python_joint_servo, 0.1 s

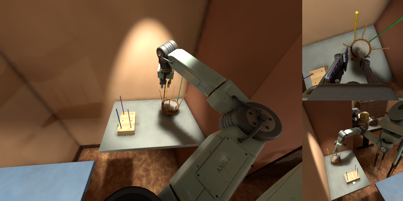R joints 85 105 -71 94 -94 90 -130, 718 -352 257, 37 -27 -89, -62 -79 -1, 26. Torso joints 615. Base. Head -24 38. Camera 235 -35 577, 72 -32 -62, -41 -91 0
arm.servo_j([1.481, 1.835, -1.233, 1.647, -1.632, 1.565, -2.273])
arm.gripper.move(0.026)
torso.move(0.615)
base.move(0.000, 0.000, 0.000)
head.move(-0.422, 0.668)

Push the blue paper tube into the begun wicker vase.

arm.servo_j([1.475, 1.857, -1.215, 1.622, -1.612, 1.583, -2.286])
